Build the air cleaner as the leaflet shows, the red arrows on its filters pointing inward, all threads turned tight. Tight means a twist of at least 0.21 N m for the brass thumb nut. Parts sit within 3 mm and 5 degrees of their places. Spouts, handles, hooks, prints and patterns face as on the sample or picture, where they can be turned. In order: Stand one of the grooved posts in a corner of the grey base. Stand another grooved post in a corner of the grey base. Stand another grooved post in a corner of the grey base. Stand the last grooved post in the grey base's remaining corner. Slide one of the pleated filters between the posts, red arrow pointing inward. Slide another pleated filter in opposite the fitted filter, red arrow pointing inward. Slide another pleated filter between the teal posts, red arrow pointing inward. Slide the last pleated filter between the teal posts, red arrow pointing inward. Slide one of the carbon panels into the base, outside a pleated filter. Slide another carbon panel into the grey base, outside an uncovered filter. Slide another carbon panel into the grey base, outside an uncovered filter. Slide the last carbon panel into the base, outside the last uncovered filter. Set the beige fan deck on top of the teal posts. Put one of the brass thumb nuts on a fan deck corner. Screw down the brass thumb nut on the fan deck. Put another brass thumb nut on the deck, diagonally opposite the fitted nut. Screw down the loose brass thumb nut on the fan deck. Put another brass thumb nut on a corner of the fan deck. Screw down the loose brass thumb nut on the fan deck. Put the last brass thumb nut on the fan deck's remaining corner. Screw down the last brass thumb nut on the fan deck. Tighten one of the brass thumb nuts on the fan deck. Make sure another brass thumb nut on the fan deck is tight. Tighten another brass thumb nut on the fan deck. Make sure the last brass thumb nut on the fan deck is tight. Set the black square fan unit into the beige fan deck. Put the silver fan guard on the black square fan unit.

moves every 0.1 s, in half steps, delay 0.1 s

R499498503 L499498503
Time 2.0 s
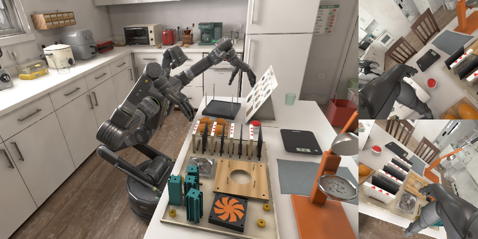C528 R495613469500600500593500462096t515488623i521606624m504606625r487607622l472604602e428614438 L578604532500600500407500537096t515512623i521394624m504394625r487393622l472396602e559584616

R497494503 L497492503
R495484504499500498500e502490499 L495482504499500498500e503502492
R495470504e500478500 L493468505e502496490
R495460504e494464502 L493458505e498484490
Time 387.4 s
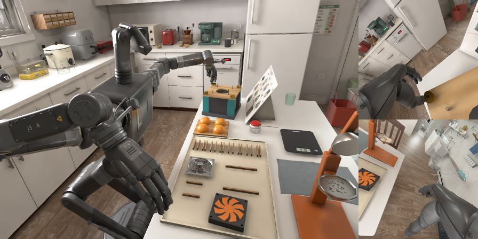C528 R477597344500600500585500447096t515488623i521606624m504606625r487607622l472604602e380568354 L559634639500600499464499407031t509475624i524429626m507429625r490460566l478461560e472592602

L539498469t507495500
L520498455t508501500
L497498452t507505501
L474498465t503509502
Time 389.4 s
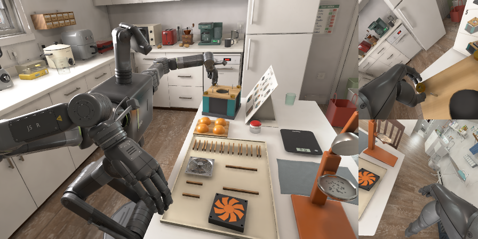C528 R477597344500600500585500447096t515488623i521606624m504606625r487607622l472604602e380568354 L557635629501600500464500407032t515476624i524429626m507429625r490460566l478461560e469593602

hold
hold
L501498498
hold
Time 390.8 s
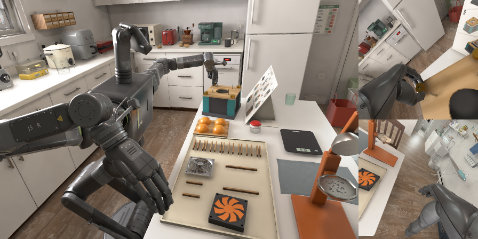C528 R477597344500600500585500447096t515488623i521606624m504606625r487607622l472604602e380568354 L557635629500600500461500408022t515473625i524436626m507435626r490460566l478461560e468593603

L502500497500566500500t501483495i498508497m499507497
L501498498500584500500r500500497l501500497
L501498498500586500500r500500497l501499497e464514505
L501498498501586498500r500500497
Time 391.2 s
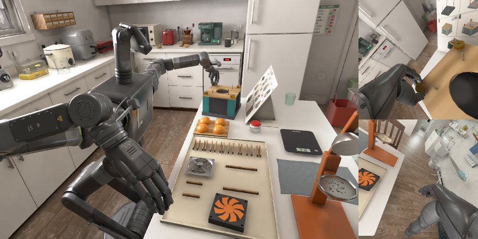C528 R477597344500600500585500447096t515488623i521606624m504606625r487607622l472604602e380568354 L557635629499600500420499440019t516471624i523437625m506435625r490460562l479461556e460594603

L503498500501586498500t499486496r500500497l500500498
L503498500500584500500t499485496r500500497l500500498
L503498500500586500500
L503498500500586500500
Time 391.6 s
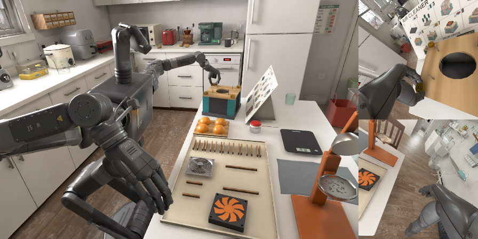C528 R477597343500600500585500447096t515488623i521606624m504606625r487607622l472604602e380568353 L557635629500600500400500495019t516471624i523437625m506436625r491460559l479461553e461595603

L503498500501586498500r499499498l500499499
L503498500501586498500
L504498498500582500500
L504498498502554501500t498485496r500498499l500499499
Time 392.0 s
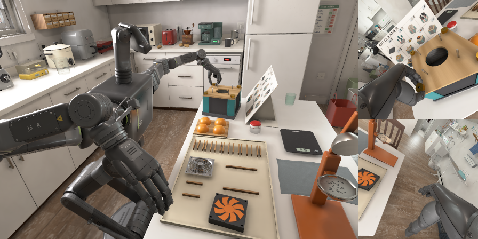C528 R477597343500600500585500447096t515488623i521606624m504606625r487607622l472604602e380568353 L557635629501600500411501546019t516471624i523437625m506436625r490459557l479460552e475591601

hold
hold
Lt496485495m500505498r500499499
hold
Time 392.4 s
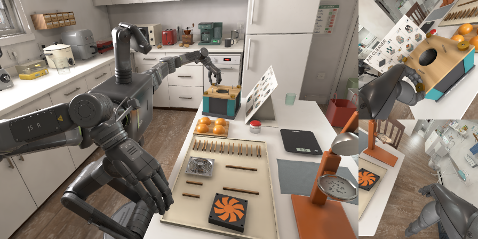C528 R477597344500600500585500447096t515488623i521606624m504606625r487607622l472604602e380568354 L557635629501600500420500560019t516471624i523437625m506436625r490458556l478459551e479591600

L501498498500500500500
hold
hold
L504498498
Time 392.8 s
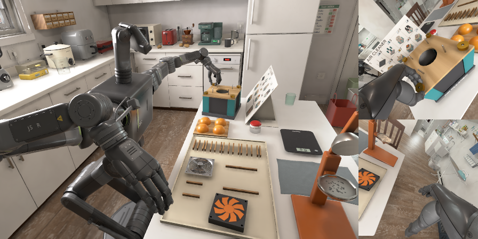C528 R477597344500600500585500447096t515488623i521606624m504606625r487607622l472604602e380568354 L557635629501600500420501560020t515471624i524437625m506436625r490457556l478459551e478591600

Lt498491498i500504499m500504499
L506498499502498501500t500498500i500501500m500501500
L507498498500496503500t500501500i500499500m500499500
L504496498t500501500i499498500m500498500
L504496498499482502500t499501500i499498500m500497500
L501498498502448501500t499501499i500497500m500497500
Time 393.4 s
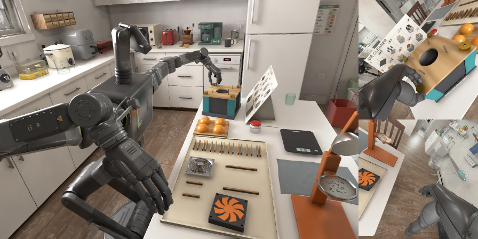C528 R477597344500600500585500447096t515488623i521606624m504606625r487607622l472604602e380568354 L557635629500600500417500555025t516474625i523435625m506434625r490457556l478459551e477591601

L500498497500420500500t499502499i500497500m500497500
L498496496500406500500t499502499
L501496496500406500500i500498500r500500501
L504498495500406500500i500498500m500499500r500502503l501502502e456504504
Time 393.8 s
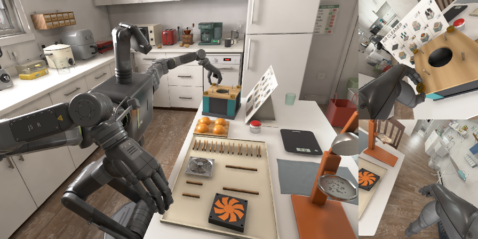C528 R477597344500600500585500447096t515488623i521606624m504606625r487607622l472604602e380568354 L557635629500600500400500507030t515476624i523432625m506431625r490457556l478459551e462594603

L505500496498408499500t500500501r500502506l500502505
L504498498498404499500r500501504l500502505
L501498498500400500500r500500503l500500502
L501498498500396500500r500500502l501500502
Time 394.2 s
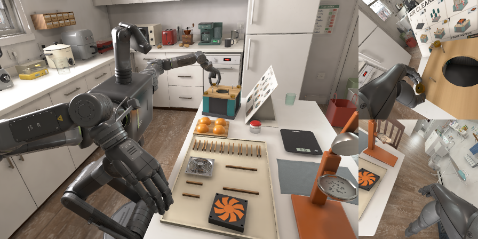C528 R477597344500600500585500447096t515488623i521606624m504606625r487607622l472604602e380568353 L557635629500600500422500438031t515477625i523430625m506430625r490459561l478461556e460593603

L503498500500394500500r500500502
L503500500502392501500r500500502l501501502
L501500498500392503500r500500502l500500502
L501500498499390502500r500500502
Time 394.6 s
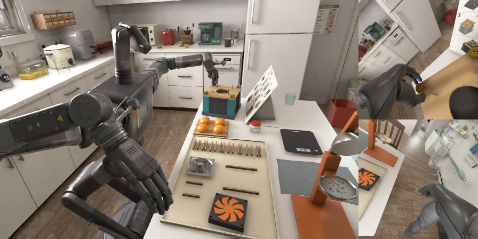C528 R477597344500600500585500447096t515488623i521606624m504606625r487607622l472604602e380568353 L557635629501600500475500403031t515477625i523430625m506430625r490459563l479461558e474591601

L501498498499390502500r500500502
L500498497500410503500l500500501
L501500496500450503500
L500500497
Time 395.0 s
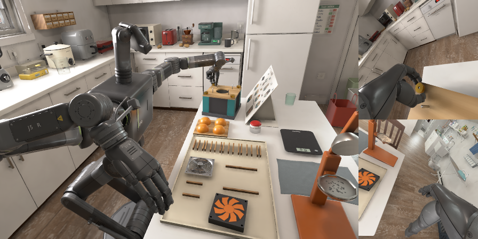C528 R477597343500600500585500447096t515488623i521606624m504606625r487607622l472604602e380568354 L557635629500600501540500408031t515477625i523430625m506430625r490459566l478461559e489591596

hold
hold
hold
hold
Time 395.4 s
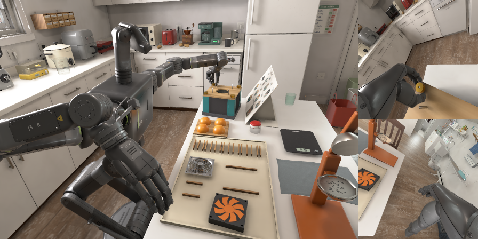C528 R477597344500600500585500447096t515488623i521606624m504606625r487607622l472604602e380568354 L557635629500600500543500410031t515477625i523430625m506430625r490459566l478461560e490591596

Lt500494500i500505500m501505500
L501500498i500510500
L500500497500502500500t500494500i500505500m500505500
L500500497500504500500t500498500i501500500m500501500
L501500498500506500500t501484495i499507497m499507497r500500499l501500499
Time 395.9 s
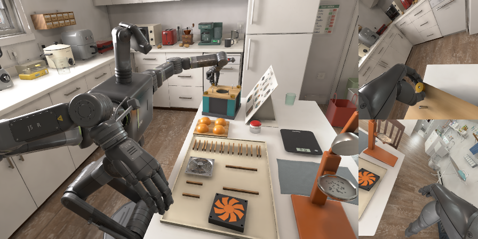C528 R477597344500600500585500447096t515488623i521606624m504606625r487607622l472604602e380568354 L557635629500600500541500409022t515472625i524434626m506434626r490459566l478461560e489591596

L501500498500512500500t503469487i498516494m499514493r500500497l501500497
L501498498500534500500t504465484i497519493m499517492
L501498498500558500500t503472489i497516495m500513495r500500497l501500497
L500498500500572500500r500500497l501500497
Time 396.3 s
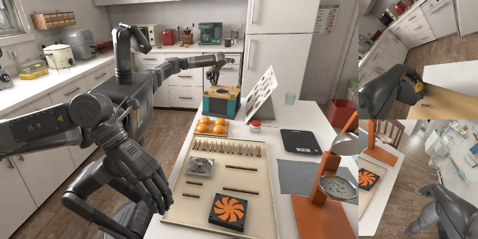C528 R477597343500600500585500447096t515488623i521606624m504606625r487607622l472604602e380568354 L557635629500600500521500402018t515469624i524436625m505436624r490459563l479461557e483591599

L500498500500574500500t504469486i497518494m500514494
L503498500500574500500t503471488i498517494m500512495r500500497l500500498e432504518
L503498500500574500500t503468486i498518494m500514494l500500498
L503498500500574500500t504465483i497520492m500515493r499499497e440510512
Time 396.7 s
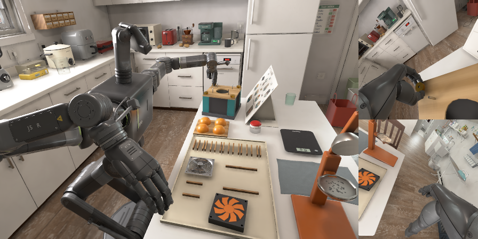C528 R477597343500600500585500447096t515488623i521606624m504606625r487607622l472604602e380569354 L557635629500600500463500407018t515469624i524436625m506437625r491460559l479461553e470591602

L503498500500574500500t505461480i497522491m499517492l500499498
L503498500500574500500t504464483i497520493m499516493
L504496498500574500500t504464482i497520492r500499498l500499499
L503496500498574499500t504463482i495519492m500516492l500499499e472512504
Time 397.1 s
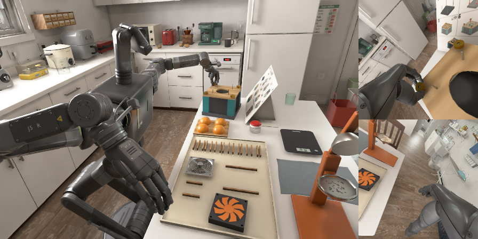C528 R477597343500600500585500447096t515488623i521606624m504606625r487607622l472604602e380569354 L557635629499600500426500433017t515469624i525437625m506437625r490459557l479460552e461592603

L503496500498574499500t504465483r500499499
L504498498501576498500t504466484i496518493m500515493r500499499l500499500
L504498498501574498500t503467485i497518493m500514494l500499500
L504496498500574500500
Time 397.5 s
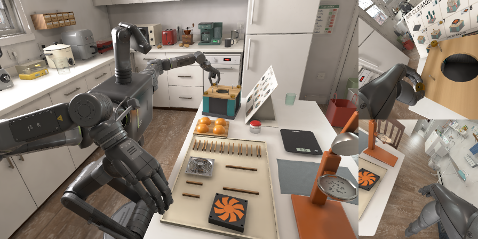C528 R477597344500600500585500447096t515488623i521606624m504606625r487607622l472604602e380568353 L557635629500600500401500485018t516469624i525437625m506437625r490457556l478459551e459594603

L504496498500574500500t503468485i496517493m500513494
L504498498500576500500t503468486
L504498498500576500500
L504498498502574501500t502466485i498518493
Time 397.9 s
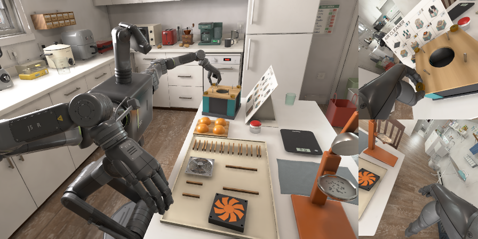C528 R477597344500600500585500447096t515488623i521606624m504606625r487607622l472604602e380568353 L557635629500600500405500530018t516470624i523436625m506437624r490457556l478458551e468593603

L504498495502570501500t502465484i498520493m499514494
L504496495500548500500
hold
hold
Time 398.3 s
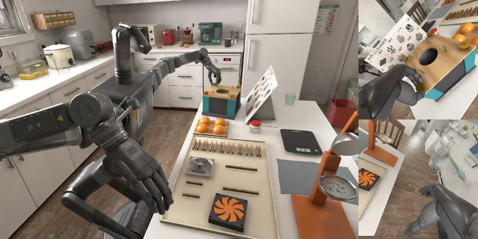C528 R477597344500600500585500447096t515488623i521606624m504606625r487607622l472604602e380568353 L557635629501600500420500559017t517469624i525437625m506438625r490457556l478458551e478591600

Lt501467485i496517493m500513494
hold
Lt500483494i498509497m500506497
L504496495499498502500t500499500i501500500m500501500
L504496495499496502500t500501500i500499500m500499500
Lt500501500i500498500m500498500
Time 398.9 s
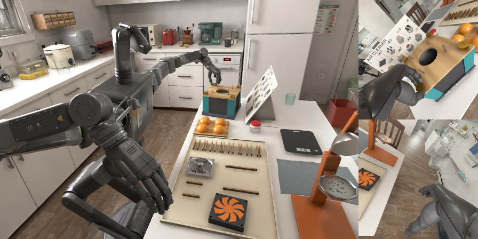C528 R477597344500600500585500447096t515488623i521606624m504606625r487607622l472604602e380568354 L557635629501600500419501559021t517473625i526436625m506437625r490457556l478458551e478591600

L502496497502476501500t500500499i500498500m500497500
L501498498502440501500t500501499i500497500m500497500
L500498497500412500500t499504499i499495500m500495500r500500503l500501503
L498496496498404499500t499504500r500501504e419518513
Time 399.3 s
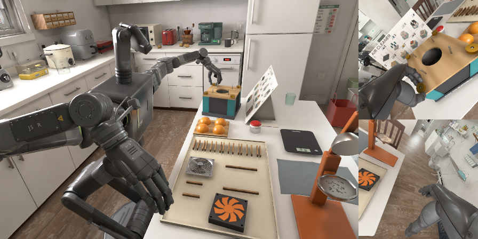C528 R477597344500600500585500447096t515488623i521606624m504606625r487607622l472604602e380568354 L557635629500600501406499535026t517475624i526433625m506434625r490457556l478458551e467593603

L501496496500406500500t499503500r500502507l501502506
L504498495500408500500t499500500i499499500m501499500
L505498496500408500500t499499500r500500504l500500503
L502498497498406499500r500500502l500500502e499500502
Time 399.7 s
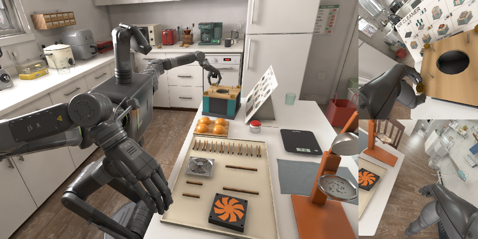C528 R477597344500600500585500447096t515488623i521606624m504606625r487607622l472604602e380568353 L557635629500600500404500471033t516478624i524430625m506430625r490459563l479461557e459593603

L501498498500404500500r500500502l500500502
L503498500500404500500
L503502500500402500500r500501501
L503500500500400500500
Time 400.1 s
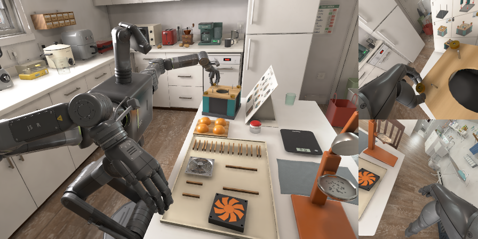C528 R477597344500600500585500447096t515488623i521606624m504606625r487607622l472604602e380568353 L557635629500600500442500418032t515477624i524430625m507430625r490459565l478461559e465592603

L501498498500398500500r500500501
L501500498500400503500
L501500498500408503500
L500500497499442502500
